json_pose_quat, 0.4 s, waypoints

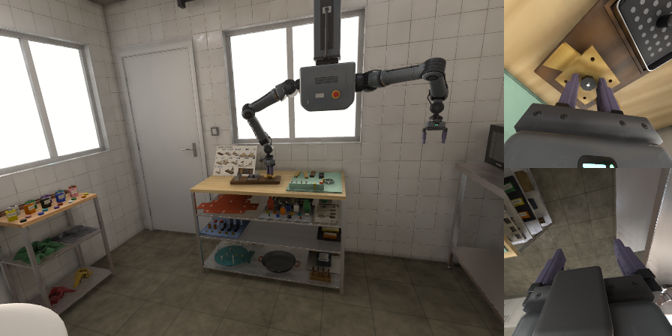R 100 -639 338, 0 0 -100, 0 -100 0, 94. L 178 459 72, 0 0 -100, 67 75 0, 35. Base. Camera -1780 -101 655, 91 33 -25, 33 -94 -7
{"right": {"position": [0.100, -0.639, 0.338], "rotation": [0.001, 1.000, 0.001, 0.000], "gripper": 0.094}, "left": {"position": [0.178, 0.459, 0.072], "rotation": [0.000, -0.356, -0.935, 0.001], "gripper": 0.035}, "base": [0.000, 0.000, 0.000]}

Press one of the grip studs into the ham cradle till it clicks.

{"left": {"position": [0.177, 0.457, 0.095]}}
